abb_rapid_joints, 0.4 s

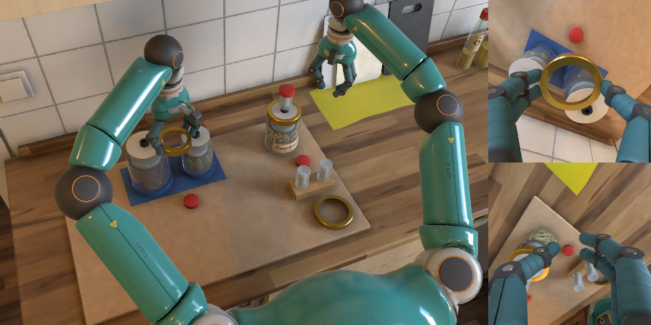R joints 145 53 -85 50 -72 111 -18, 620 -203 199, -1 -1 -100, -65 -76 1, 24, tips 0 -21 145, 12 20 147, -12 20 147. L joints 155 66 -98 78 -59 103 165, 544 201 198, -1 0 -100, -52 85 0, 69, tips 0 46 145, 12 -40 147, -12 -41 147. Torso joints 326. Base. Camera -211 270 1021, 61 -19 -77, -27 -96 2
T_ROB_R: MoveAbsJ [144.7,52.6,-84.7,50.1,-72.4,111.4,-18.2], vmax, fine, tool0;
T_ROB_R: g_MoveTo 23.7;
T_ROB_R: Set_thumb [0.0,-20.8,145.1];
T_ROB_R: Set_index [11.5,19.7,146.5];
T_ROB_R: Set_middle [-11.5,20.2,146.9];
T_ROB_L: MoveAbsJ [155.1,66.0,-97.7,77.9,-58.8,103.2,165.5], vmax, fine, tool0;
T_ROB_L: g_MoveTo 69.0;
T_ROB_L: Set_thumb [0.0,45.6,145.4];
T_ROB_L: Set_index [11.5,-40.1,146.7];
T_ROB_L: Set_middle [-11.5,-40.9,146.6];
Set_torso [325.8];
Set_base [0.0,0.0,0.0];

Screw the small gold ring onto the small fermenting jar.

T_ROB_R: MoveAbsJ [144.8,52.6,-84.6,50.2,-72.3,111.4,-18.1], vmax, fine, tool0;
T_ROB_R: g_MoveTo 23.8;
T_ROB_R: Set_thumb [0.0,-20.8,145.2];
T_ROB_R: Set_index [11.5,20.1,146.4];
T_ROB_R: Set_middle [-11.5,20.6,146.8];
T_ROB_L: MoveAbsJ [150.7,53.9,-97.6,64.2,-60.2,100.4,164.1], vmax, fine, tool0;
T_ROB_L: g_MoveTo 54.0;
T_ROB_L: Set_thumb [0.0,30.7,144.4];
T_ROB_L: Set_index [11.5,-28.1,145.5];
T_ROB_L: Set_middle [-11.5,-28.1,145.5];
Set_base [-0.1,0.1,0.0];
